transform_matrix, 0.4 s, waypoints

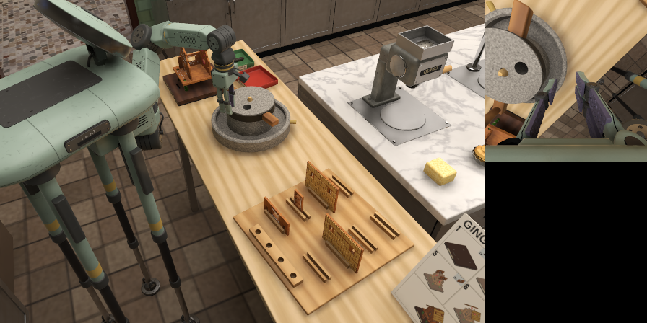R 500 -132 213, 1 -3 -100, -96 -27 0, 33. Base. Camera -289 -984 1045, 51 52 -69, 68 -73 -5
matrix: 0.269 -0.963 0.008 0.500 -0.963 -0.269 -0.026 -0.132 0.028 -0.001 -1.000 0.213; gripper: 0.033
base: 0.000 0.000 0.000

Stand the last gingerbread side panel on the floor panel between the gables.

matrix: 0.052 -0.999 -0.003 0.435 -0.998 -0.052 -0.027 -0.269 0.027 0.004 -1.000 0.209
